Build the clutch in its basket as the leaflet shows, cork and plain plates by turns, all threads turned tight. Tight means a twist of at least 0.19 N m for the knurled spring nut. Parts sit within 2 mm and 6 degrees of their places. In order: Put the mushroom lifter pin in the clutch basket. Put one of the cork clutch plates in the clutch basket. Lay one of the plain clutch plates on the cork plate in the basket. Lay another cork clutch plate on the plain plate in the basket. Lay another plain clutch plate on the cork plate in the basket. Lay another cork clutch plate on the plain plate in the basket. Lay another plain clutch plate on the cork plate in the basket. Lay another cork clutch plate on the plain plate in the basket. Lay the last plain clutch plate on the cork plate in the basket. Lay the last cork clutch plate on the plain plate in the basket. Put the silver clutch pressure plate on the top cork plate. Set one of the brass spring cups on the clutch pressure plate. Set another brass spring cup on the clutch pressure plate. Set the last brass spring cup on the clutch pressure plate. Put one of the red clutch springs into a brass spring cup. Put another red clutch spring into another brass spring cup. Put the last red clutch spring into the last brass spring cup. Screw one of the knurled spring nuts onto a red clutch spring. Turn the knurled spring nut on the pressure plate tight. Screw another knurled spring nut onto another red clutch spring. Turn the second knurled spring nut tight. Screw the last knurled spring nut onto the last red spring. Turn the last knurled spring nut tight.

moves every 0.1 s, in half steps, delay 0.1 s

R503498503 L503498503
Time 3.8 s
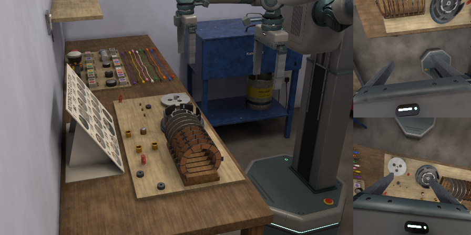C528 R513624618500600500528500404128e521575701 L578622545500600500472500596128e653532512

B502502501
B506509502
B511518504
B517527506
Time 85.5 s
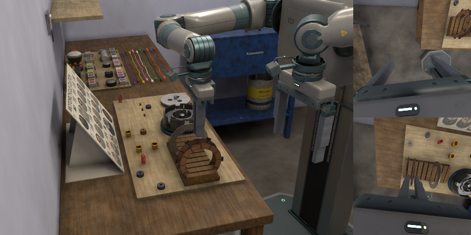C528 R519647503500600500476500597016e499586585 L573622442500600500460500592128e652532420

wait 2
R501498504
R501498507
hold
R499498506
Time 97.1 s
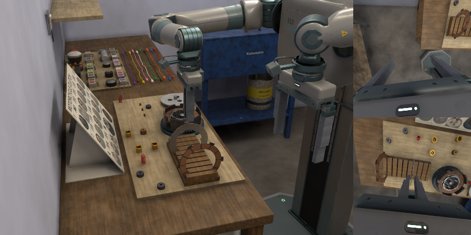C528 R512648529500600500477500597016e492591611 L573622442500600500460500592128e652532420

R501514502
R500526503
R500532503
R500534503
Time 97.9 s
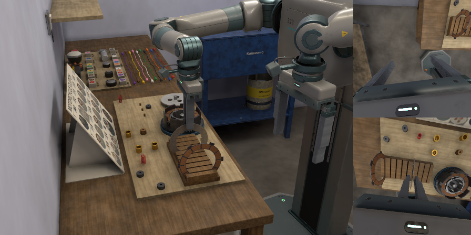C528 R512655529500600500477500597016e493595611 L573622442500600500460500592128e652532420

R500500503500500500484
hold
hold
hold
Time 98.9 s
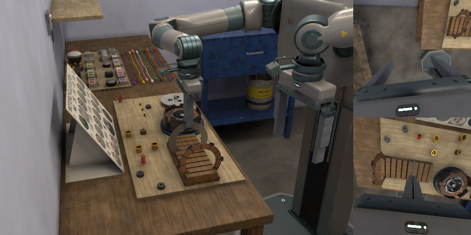C528 R512652529500600500477500597001e492593611 L573622442500600500460500592128e652532420

R494414515487496493500
R487410526477492488500
R480408539468488482500
R478412546462486479500
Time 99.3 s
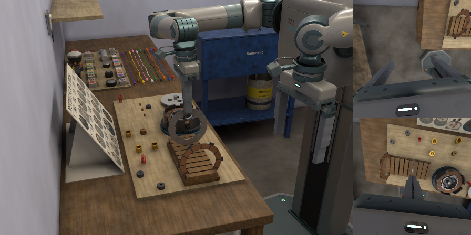C528 R511638532505599490474511596001e491589620 L573622442500600500460500592128e652532420

R476424556458484477500
R479442566458484477500
R481470588458484477500
R483494606458484477500
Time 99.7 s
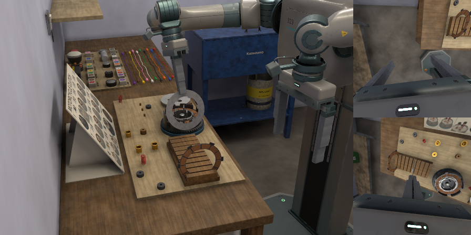C528 R507627542520593469468536588001e493592643 L573622442500600500460500592128e653532420

R486514619458484477500
R487522624458486477500
R489528623458486477500
R489530620458484477500
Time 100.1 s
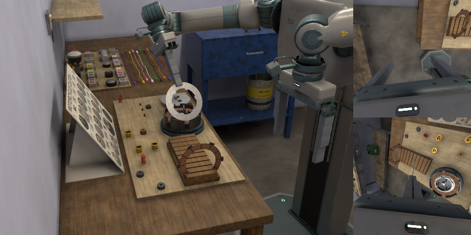C528 R504630561534579450468560573001e504603672 L573621443500600500460500592128e653532420

R488534615458484477500
R488536613458484477500
R490538608458484477500
R491542603458484477500
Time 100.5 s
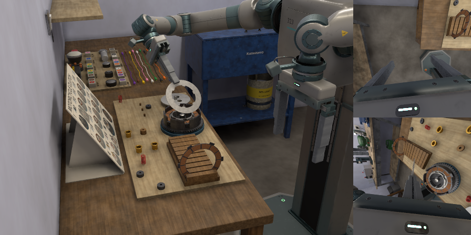C528 R502636580549560437471579554001e518609691 L573621443500600500460500592128e653532420

R489554588458484477500e546536535
R488566571460484479500
R489578547461486480500
R490582529465486482500
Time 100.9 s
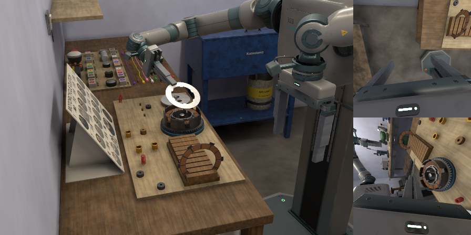C528 R500646593561537430479593531001e524616695 L573621443500600500460500592128e652532420

R493570513472490484500
R495552504480492491500
R500528500
R502512499496498498500
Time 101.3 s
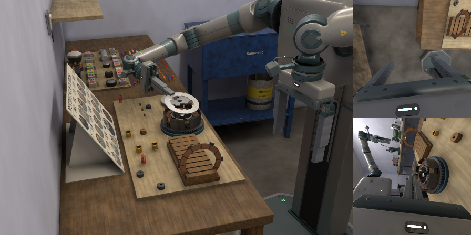C528 R499656594567523429484597517001e524625689 L573622443500600500460500592128e652532420

R503502500
hold
hold
R503504500
R503512500
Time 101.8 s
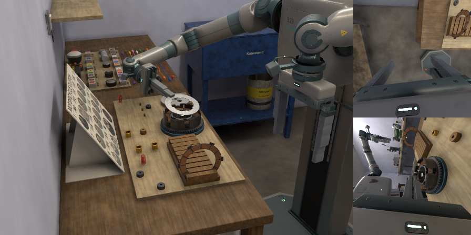C528 R499657594567523429485597517001e524626689 L573621443500600500460500592128e652532420

R503520500
R503522500
R503524500
R503524500
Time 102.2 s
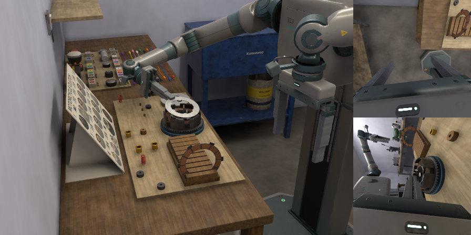C528 R499661594567523429485597517001e524627688 L573621443500600500460500592128e652532420

R503524500
R503520500
R501514502
R501506502498500501510
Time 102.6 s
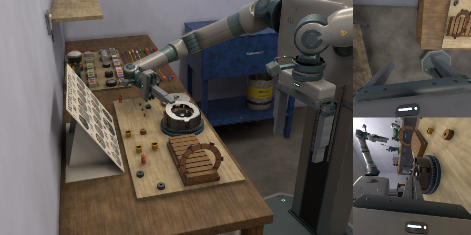C528 R499665594567523429485597517001e524629686 L573621443500600500460500592128e652532420

R501500502498498501507
hold
hold
R502498499500500500500
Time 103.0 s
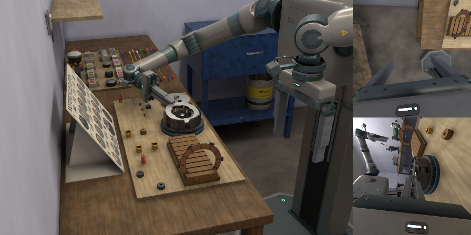C528 R499665595567523430484597516007e524629686 L573621443500600500460500592128e652532420

hold
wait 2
R495496509
R487492516
R481478524
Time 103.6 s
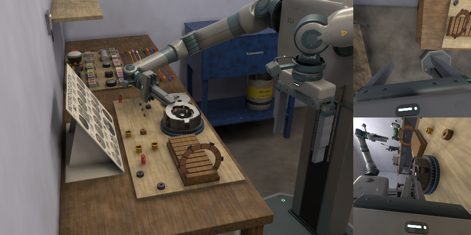C528 R499665595567523429484597516007e524629686 L573621443500600500460500592128e652532420

R478462523
R483434511504502502500
R492414491509504505500
R506418454519508510500
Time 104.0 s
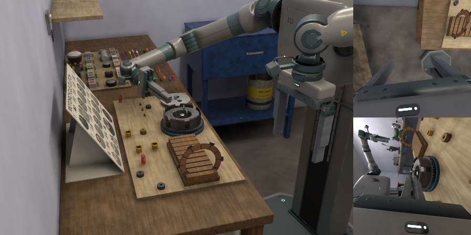C528 R495658598567524429484597517007e522624688 L573621443500600500460500592128e652532420

R519438422528510516500
R527462400536514519500
R530476388539514522509
R530484388539516522500
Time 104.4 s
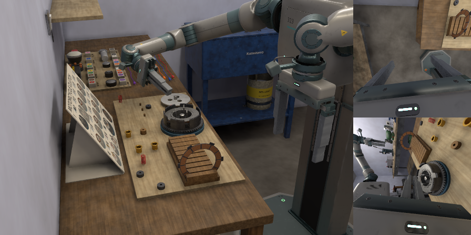C528 R498649586560541431477591534008e520618689 L573621443500600500460500592128e652532420

R529486386539516522500
R530486388539516522500
R530486388539516522500
R530484391539516522500
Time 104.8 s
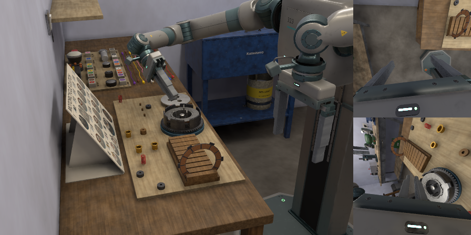C528 R502647567548562438470578556016e511614680 L573621443500600500460500592128e652532420

R530484391539516522500
R528484392539516522500
R528484392539516522500e431450355
R528482395540516524500
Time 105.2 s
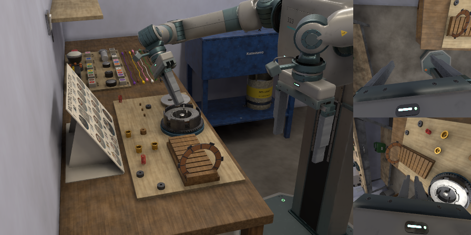C528 R507645549535580451467559574016e500608660 L573622443500600500460500592128e652532420

R528480395540516524500
R529480396540516524500
R529480396539516522500
R529480396539516522500
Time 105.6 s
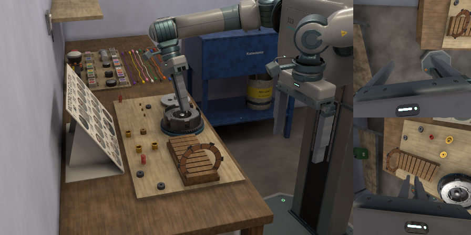C528 R511642531520593469468536588016e492597631 L573622442500600500460500592128e652532420

R529480396539516522500
R531490392539514522500
R534502390535514521500
R532522394527510517500
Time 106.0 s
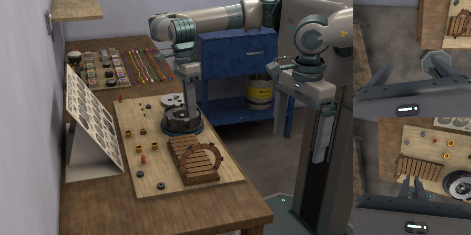C528 R516640514507599490473512596016e494587598 L573622442500600500460500592128e652532420

R528536408517508512500
R521540434
R514534457
R506520479
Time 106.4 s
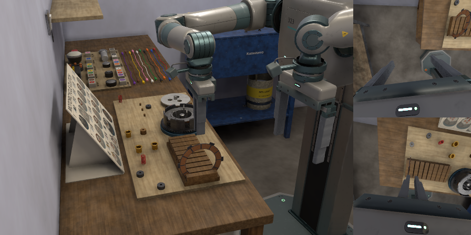C528 R520645499500600501477500597016e501587580 L573622442500600500460500592128e652532420

hold
hold
hold
hold
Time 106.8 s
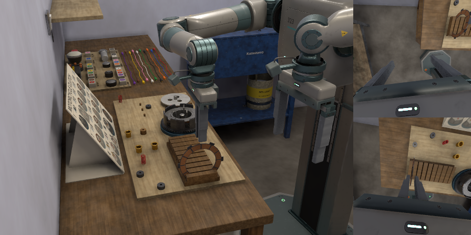C528 R520647497500600500477500597016e501587579 L573622442500600500460500592128e652532420

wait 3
R501498504
hold
hold
R502488512500502500500
R500480523500506500500
R496480552500516500500
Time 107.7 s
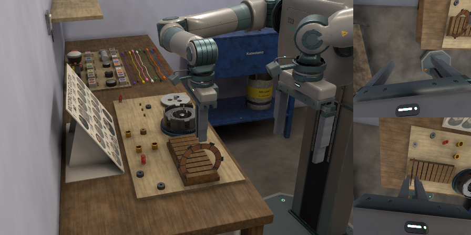C528 R520647497500600500477500597016e501587580 L573622442500600500460500592128e652532420

R493486586500528500496
R489494617500540500500
R487498637500546500500
R487498645502550499500
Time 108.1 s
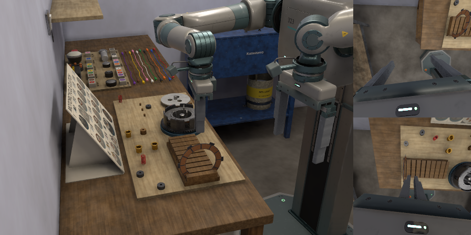C528 R519645511500600499493501600012e495587595 L573622442500600500460500592128e652532420

R488498647502550499500
R488498647502550499500
R488498647502550499500
R488500647502550499500
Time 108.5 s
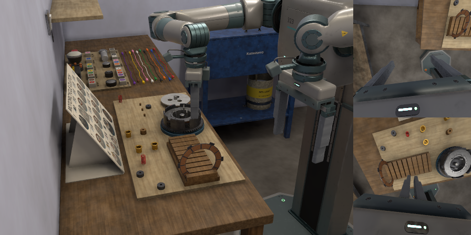C528 R517645534500600499521501598012e491589618 L573622442500600500460500592128e652532420

R488498647502550499500
R488500647502550499500
R488498647502550499500
R488500647502550499500e527494648
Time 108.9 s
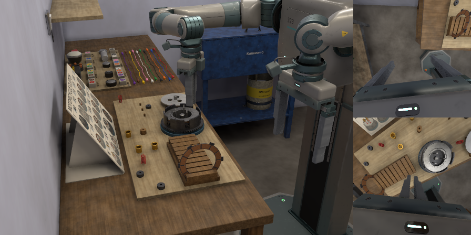C528 R514645557500600499548501588012e492589642 L573622442500600500460500592128e652532420

R488508641502548499500
R492544610502538499500
R495584573502524499500
R499612537503512500500
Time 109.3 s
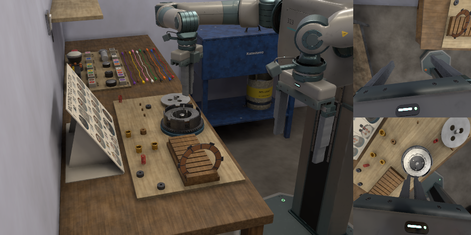C528 R513648578500600499568501573012e498592663 L573621443500600500460500592128e653532420

R500616516
R501594504
R501566502
R501536502e504514502
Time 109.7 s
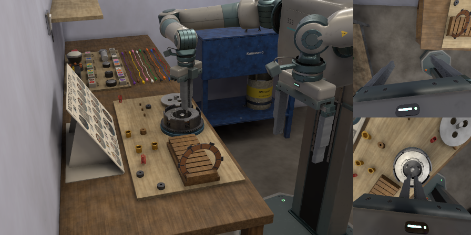C528 R512666581500600501571499571012e500601665 L573622442500600500460500592128e652532420

hold
hold
hold
hold
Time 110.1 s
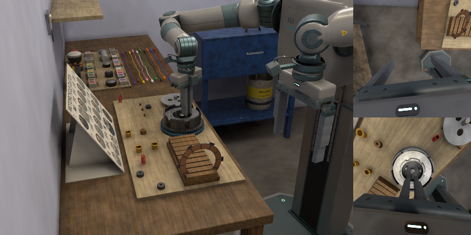C528 R512669581500600500571500571012e501601665 L573621443500600500460500592128e652532420

hold
R501500502
R501502502
R501506502
R501508502
R501510502
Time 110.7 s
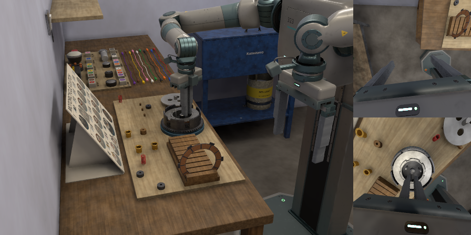C528 R512670581500600501571500571012e501602665 L573622443500600500460500592128e652532420

R501510502
hold
hold
hold
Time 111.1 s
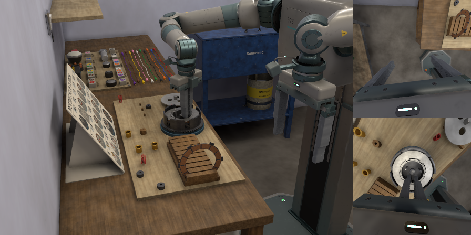C528 R512671581500600501571500571012e501603665 L573622443500600500460500592128e652532420

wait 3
R503498500
hold
R504498499
hold
R506498498
R507498497499500498500
hold
hold
R506498498
hold
hold
R504486499
R506470498
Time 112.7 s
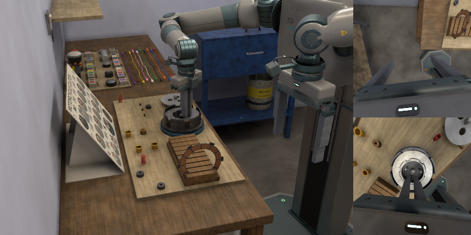C528 R512671581500600501570500571012e501603665 L573621443500600500460500592128e652532420

R505438496
R504412492500498500500
R504400471500490500500
R507400442500480500500
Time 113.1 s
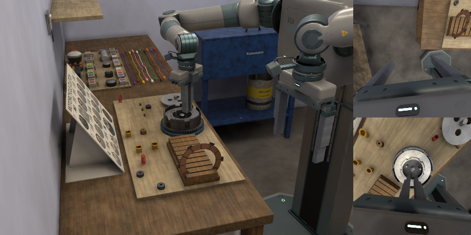C528 R513662580500600500570500571012e499597663 L573621442500600500460500592128e652532420

R510422407500468500500e461458395
R512446385500460500504e464468367
R513466371500454500500e469480358
R515476366500452500500e478486353
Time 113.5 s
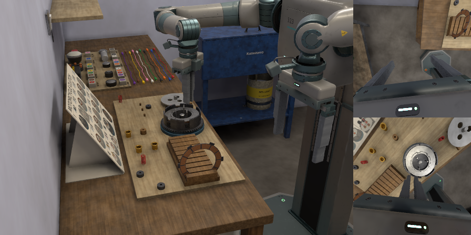C528 R514650565500600500556500583016e493591644 L573622442500600500460500592128e652532420

R515478364499452498500
R517480365497452500500
R517480365497452500500
R517480365498452501500
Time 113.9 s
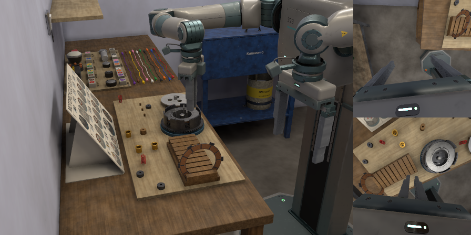C528 R516646543501600501532499595016e491589620 L573622442500600500460500592128e652532420

R514478365498452501500
R514478365498452501500
R514482365498452501500
R514486368498452501500
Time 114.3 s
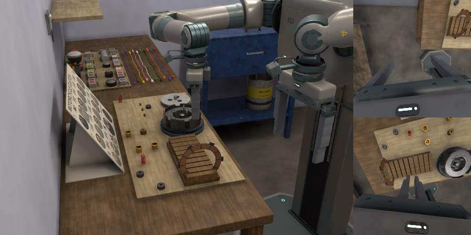C528 R518643520501600501505499600016e494586598 L573622442500600500460500592128e652532420

R514500378498456501500
R512514395497462500500
R507526430496474501500
R502530462
